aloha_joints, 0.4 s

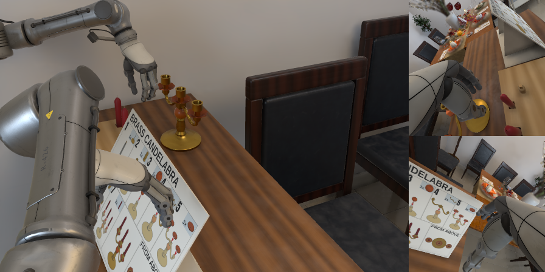R joints 67 57 -47 129 -122 98 -104, 511 -136 289, 1 0 -100, 100 0 1, 104, tips 9 -10 133, 25 112 135, 7 113 135, -11 113 131. L joints 27 67 -10 91 95 -78 -42, 615 490 195, 1 1 -100, -56 83 0, 35, tips 14 -25 134, 26 -76 136, 7 -77 135, -11 -43 71. Torso joints 769. Base. Camera 481 -720 806, 22 82 -53, 97 -25 2
[0.475, 1.169, -0.183, 1.589, 1.652, -1.363, -0.730, 0.34, 0.014, -0.025, 0.134, 0.026, -0.076, 0.136, 0.007, -0.077, 0.135, -0.011, -0.043, 0.071, 1.177, 1.000, -0.823, 2.248, -2.134, 1.714, -1.811, 1.00, 0.009, -0.010, 0.133, 0.025, 0.112, 0.135, 0.007, 0.113, 0.135, -0.011, 0.113, 0.131, 0.769, 0.000, 0.000, 0.000]

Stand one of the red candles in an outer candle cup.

[0.386, 1.171, -0.173, 1.692, 1.685, -1.346, -0.775, 0.33, 0.014, -0.025, 0.134, 0.026, -0.076, 0.136, 0.007, -0.077, 0.135, -0.011, -0.043, 0.072, 1.177, 0.999, -0.824, 2.247, -2.135, 1.714, -1.811, 1.00, 0.009, -0.010, 0.133, 0.025, 0.112, 0.135, 0.007, 0.113, 0.135, -0.011, 0.113, 0.131, 0.769, 0.000, 0.000, 0.000]
